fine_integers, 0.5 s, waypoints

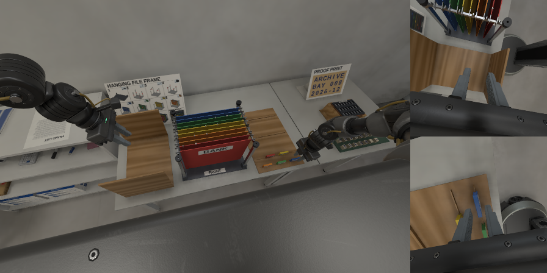R 352 -587 52, 0 0 -100, -100 -2 0, 24. L 448 198 375, -1 -34 -94, -100 2 0, 31. Base. Head -12 59. Camera 117 -14 857, 50 -11 -86, -21 -98 0
35161,-58744,5216,22389,-22027,-8,2403,44847,19809,37545,20106,-20469,3551,3058,0,0,0,-2099,10321

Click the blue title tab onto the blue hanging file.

35305,-59015,2806,22296,-22127,-16,2403,44828,19818,37560,20136,-20484,3532,3058,1,0,-4,-2108,10316
